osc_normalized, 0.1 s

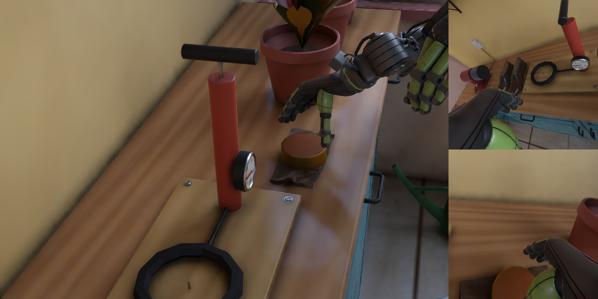R 448 -291 71, 39 8 -92, 29 -96 3, 96, tips 15 -12 123, 21 105 124, 4 107 125, -12 107 122, -28 105 102. L 412 52 320, 0 0 -100, -100 0 0, 96, tips 15 12 123, 21 -106 124, 4 -106 125, -13 -107 122, -28 -104 102. Camera 910 589 700, -26 -79 -56, -93 35 -6

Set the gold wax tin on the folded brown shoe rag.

[0.001, 0.009, 0.075, -0.050, -0.008, 0.051, -1.00, 0.000, 0.000, 0.000, 0.000, 0.000, 0.000, 0.000, 0.000, 0.000, 0.000, 0.000, 0.000, 0.000, 0.000, 0.000, 0.000, 0.000, 0.000, 0.000, 0.000, 0.000, -1.00, 0.000, 0.000, 0.000, 0.000, 0.000, 0.000, 0.000, 0.000, 0.000, 0.000, 0.000, 0.000, 0.000, 0.000, 0.000]
